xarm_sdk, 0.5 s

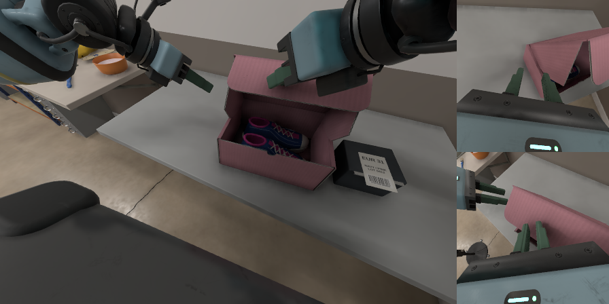R 478 32 266, 54 52 -66, 70 -71 0, 14. L 525 208 207, 58 -45 -69, -55 -83 8, 38. Base. Camera 210 26 385, 59 22 -77, 34 -94 0
right.set_servo_cartesian([478.4, 32.2, 266.3, 179.9, -48.5, 44.6])
right.set_gripper_position(110)
left.set_servo_cartesian([525.4, 207.9, 207.2, 173.3, -46.4, -28.6])
left.set_gripper_position(295)
base.move(0.0, 0.0, 0.0)

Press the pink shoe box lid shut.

right.set_servo_cartesian([478.7, 32.4, 265.8, 180.0, -48.5, 44.5])
right.set_gripper_position(109)
left.set_servo_cartesian([606.7, 227.3, 215.4, 150.0, -35.1, -16.8])
left.set_gripper_position(771)
